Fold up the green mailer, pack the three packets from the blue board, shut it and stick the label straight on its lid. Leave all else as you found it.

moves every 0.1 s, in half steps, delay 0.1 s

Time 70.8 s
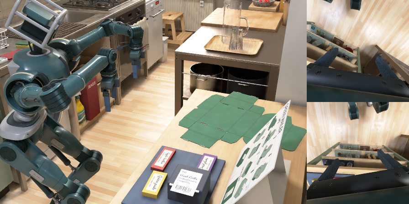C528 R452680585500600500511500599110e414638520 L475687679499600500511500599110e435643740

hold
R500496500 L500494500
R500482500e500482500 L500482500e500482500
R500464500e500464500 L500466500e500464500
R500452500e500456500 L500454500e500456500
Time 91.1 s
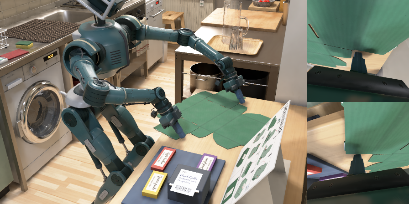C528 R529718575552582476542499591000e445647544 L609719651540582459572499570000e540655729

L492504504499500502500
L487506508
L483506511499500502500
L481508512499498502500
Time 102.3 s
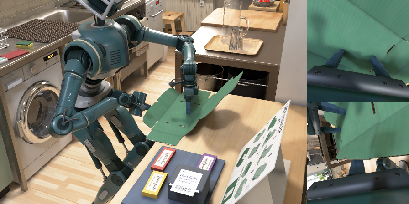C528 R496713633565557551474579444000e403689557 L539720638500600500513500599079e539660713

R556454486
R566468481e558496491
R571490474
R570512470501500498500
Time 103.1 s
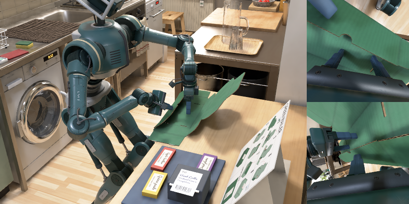C528 R518709626564556552476580445000e421690555 L539720638500600500513500599079e539659713

R445474523
R434484530
R433508527e455494497
R437522522
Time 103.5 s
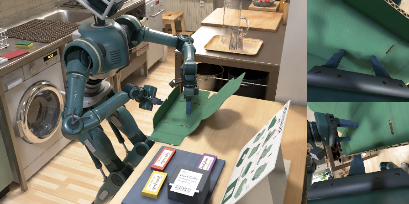C528 R506705631565557551475579444000e415690555 L539720638500600500513500599079e539660713

R461518514
hold
hold
hold
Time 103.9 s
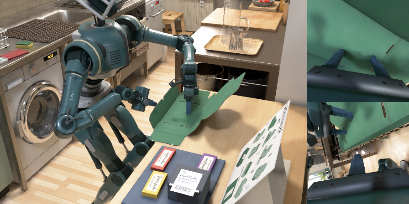C528 R499708633565557551475579444000e408689555 L539720638500600500513500599079e539660713

hold
hold
R503502499
R503504499
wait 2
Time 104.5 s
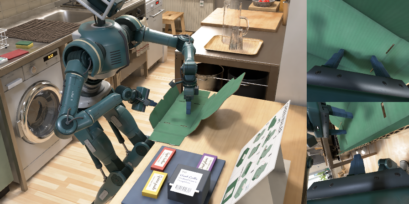C528 R499709633564557551475579444000e408689555 L539720638500600500513500599079e539660713

hold
R490498480484478486500
R481496459468456471500
R476494449462448465500
R477494451462450465500
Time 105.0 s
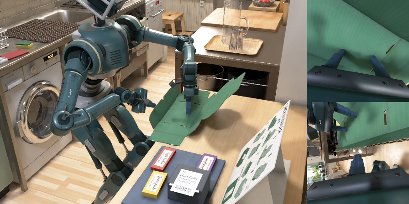C528 R497708630563557554488575435000e406679549 L539720638500600500513500599079e539660713

R478496454463452466500
R478498456465452468500
R478498454465452468500
R478496454463450468500
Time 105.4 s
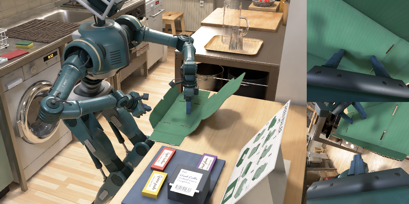C528 R491707618555558560537548420000e400661544 L539720638500600500513500599079e539660713

R477498451463448468500
R477500445462446469500
R479508433460444481500
R485518423462442495500
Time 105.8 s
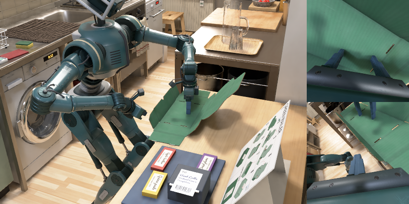C528 R486706607546563562573513433000e394652543 L539720638500600500513500599079e539660713

R499530451477456500500
R512542502497478497500
R534538518508492494500e539544499
R557522506512498496500
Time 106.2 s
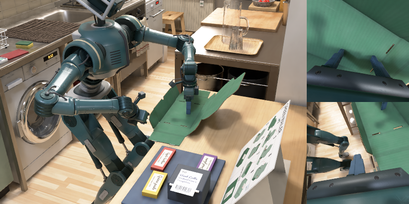C528 R485712598529572563591500458000e398656543 L539720638500600500513500599079e539660713

R570498493508500496500
R568480493505502498500
R568470505500500500500
R565466519493498502500
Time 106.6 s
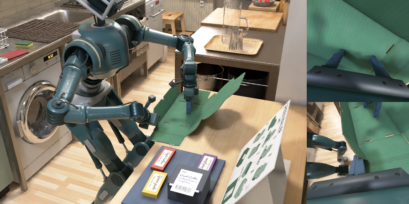C528 R498713598531567568591500458000e409665543 L539720638500600500513500599079e539660713

R556474535488496504500
R543488552483494507500
R529502561478492509500
R515514565478492509500
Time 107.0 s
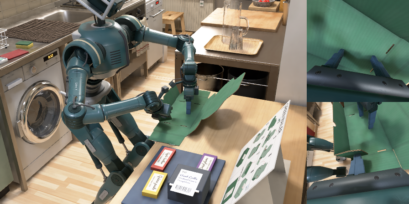C528 R510707606526573563592500462000e425670545 L539720638500600500513500599079e539660713

R502526565483492507500
R491530556487494506500
R498514512495498502500
R520490456505502498500
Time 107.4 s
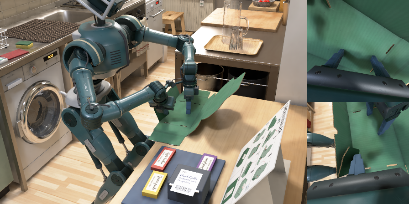C528 R511712619518583553594500467000e438673549 L539720638500600500513500599079e539660713

R531480424520508492500
R530486415534514487500
R516490408532514488500
R503490403518508492500
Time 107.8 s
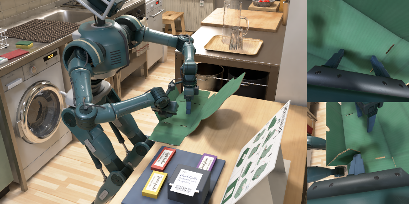C528 R516709606526574562592500462000e431672546 L539720638500600500513500599079e539660713

R508492405
R525496407497502501500
R554498421492502504500
R579504439490500505500
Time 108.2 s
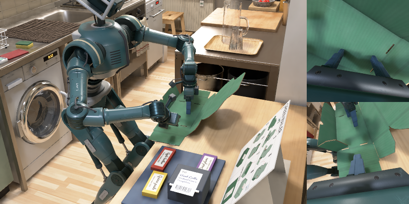C528 R518707585531568567591500458000e426670545 L539720638500600500513500599079e539660713

R592508450489500507500
R593510453487500506500
R582518472
R563530501500500500500
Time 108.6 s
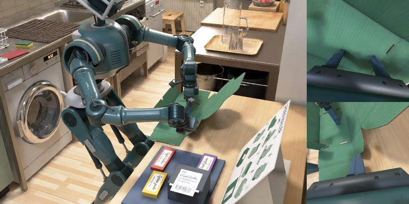C528 R534708574528573562591500458000e447670550 L539720638500600500513500599079e539660713

R532534524508502496500
R499532538510502495500
R471520541508500494500
R450506539508500494500
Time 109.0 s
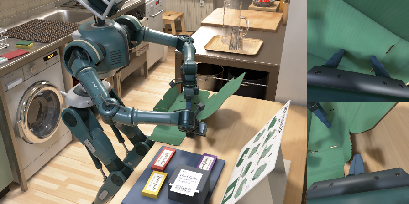C528 R543714577529570565591501458000e453673555 L539720638500600500513500599079e539660713

R449486537
R458466540e451488476
R476456544499506502500
R488460551496514505500
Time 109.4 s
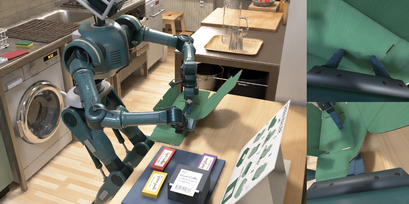C528 R533711585531568567591499458000e441674550 L539720638500600500513500599079e539660713

R503474558490522509500
R516490561485528514500
R525508562482534515500
R531520556483536513500
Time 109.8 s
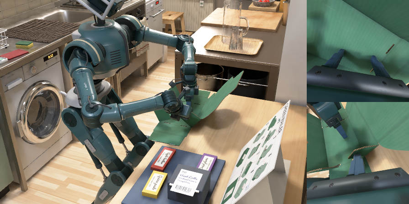C528 R533705597537574556583501444000e440671548 L539720638500600500513500599079e539660713

R537530545485532512500
R539536533490524509500
R504524512
R458500493500498500500
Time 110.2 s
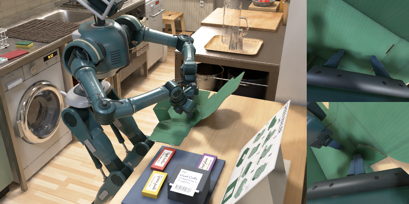C528 R541711608541583538568500427000e451671553 L539720638500600500513500599080e539660713

R434488476509480493500
R437490473520462486500
R442492471526452482500
R447492470528450482500
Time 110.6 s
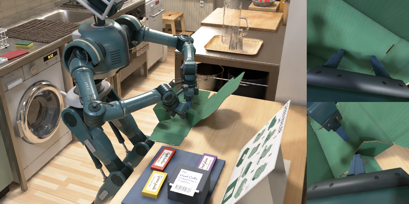C528 R529710604539578548577501436000e439671548 L539720638500600500513500599080e539660713

R465496479519464488500
R488498492
hold
R503502499500500500500
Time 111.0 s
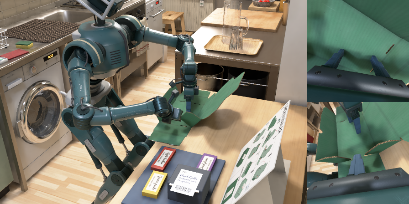C528 R521708600531567567591500458000e430672546 L539720638500600500513500599080e539660713

hold
hold
R483496481513534522500
R464492464527570544500
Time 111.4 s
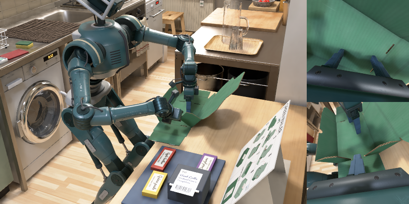C528 R521708600531567568591500458000e430672546 L539720638500600500513500599080e539660713

R453492458531582551500
R453494464531582551500
R449500476532582552500
R441508487532582552500
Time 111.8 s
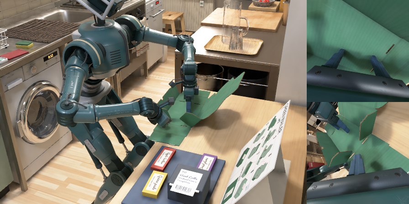C528 R512707592545567560548538421000e414664542 L539720638500600500513500599080e539660713

R434514502531580551500
R433516510531578549500
R430524513533580550500
R432534512533578546500
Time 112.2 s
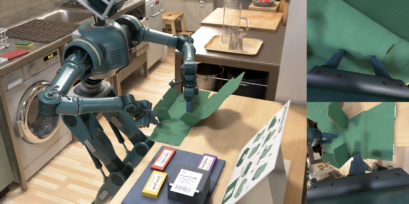C528 R498709591551573546478563425000e400654542 L539720638500600500513500599080e539660713

R457560508527558526500
R487586506518532502500
R517582506515524488500
R543558511510524483500
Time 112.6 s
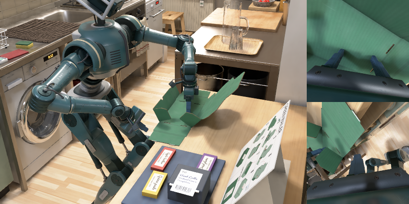C528 R488722593555574539440567457000e394652543 L539720638500600500513500599080e539660713

R562532516509524482500
R572508517508524484500
R552476508506518489500
R520446499e501488496
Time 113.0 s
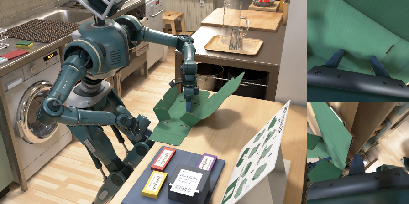C528 R498730596569564534443577471000e400667545 L539720638500600500513500599080e539660713

R506432496e498458487
R501432496
R508432503498488495500
R516434514493474489500
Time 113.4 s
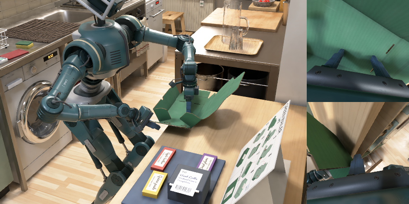C528 R502717596573562531443579476000e399661544 L539720638500600500512500599079e539660713

R523446531489458483500
R526458547487448476500
R529474557489452477500
R527488556492462482500
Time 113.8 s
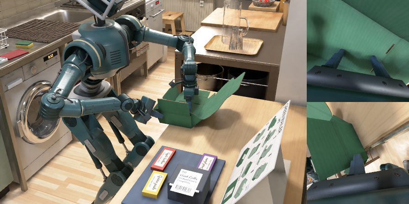C528 R506705603568556547463582456000e403659542 L539720638500600500512500599079e539660713

R504496506495476490500
R482496445
R482504409
R496512403
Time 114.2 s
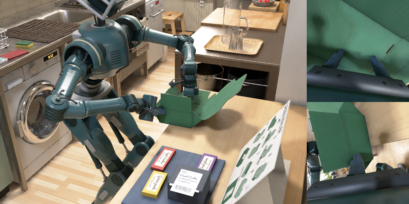C528 R508703606563553557479582447000e405659542 L539720638500600500513500599079e539660713

R521518406
R537520415
R528516446
hold
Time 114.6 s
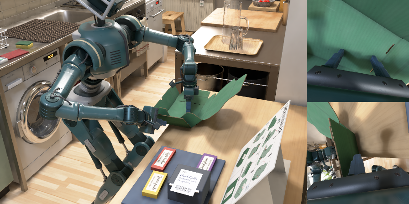C528 R510706583563553557479582447000e403658542 L539720638500600500513500599079e539660713

hold
hold
R484470460497500501540 L497474501500500500460
R470438430495500502540 L499430504499500502460
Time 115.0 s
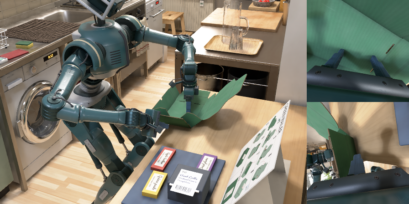C528 R511707581563553557479582447000e404659542 L539720638500600500513500599079e539660713

R479412452481498510540 L505400510494494504460
R501406498469496521540 L510408527492484510460
R523420536459496526540 L524438553488466521460
R537444564456496527540 L533468573483450530460
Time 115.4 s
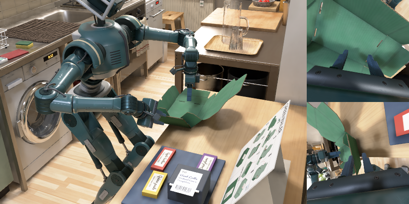C528 R507690572557564550474573437030e400651542 L540702641496600497507504600052e541652718

R546472584457496525540e640518495 L539486582479442535460
R550494597462496523532e660510510 L540492584478440537466
R550506603465498521500e665500527 L543494583478442537500
R549508600465498520500 L546498578478442537500
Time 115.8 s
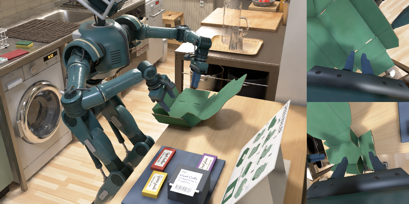C528 R517682590542587528465544417066e429655541 L548697658477594476464514592016e538655742

R549506600465496520500 L563508563481438536500
R547510600467496522500 L577520540484438533500
R543532588470496519500 L585534507489448526500
R533560573476496515500 L588546478495456520500
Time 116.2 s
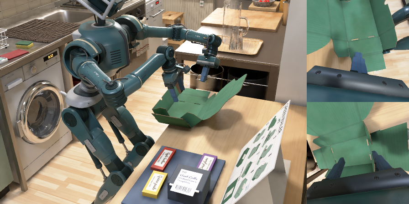C528 R527684612526596504462514409080e464651555 L562698672471582450423511563000e531658758

R521588543487498508500 L589552464498460516500
R507606517 L582548466500462513500
R499608504500500500500 L548530479500478506500
R498600499 L516510491
